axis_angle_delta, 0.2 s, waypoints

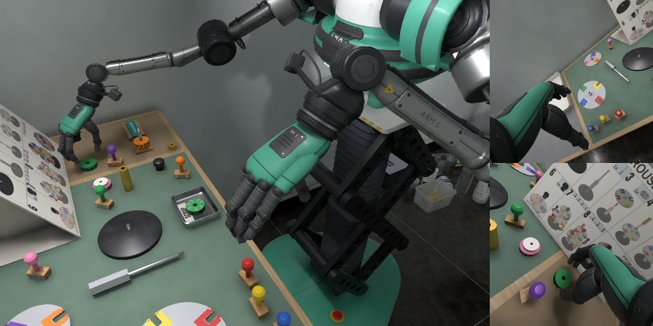R 667 -342 51, 0 1 -100, 93 37 0, 53, tips 15 13 124, 24 81 125, 6 81 125, -10 41 66, -21 39 59. L 448 288 269, 0 0 -100, -100 0 0, 96, tips 15 12 123, 21 -106 124, 4 -106 125, -12 -107 122, -28 -104 102. Base. Camera 648 613 640, -35 -71 -60, -89 46 -2

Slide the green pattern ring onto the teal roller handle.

right position: 0.2 -0.1 -1.1; index: 0.0 -0.1 0.0; middle: 0.0 -0.1 0.0; ring: 0.0 0.0 0.0; little: 0.0 0.0 0.0
left position: 0.0 0.0 0.0
base: 0.0 0.0 0.0
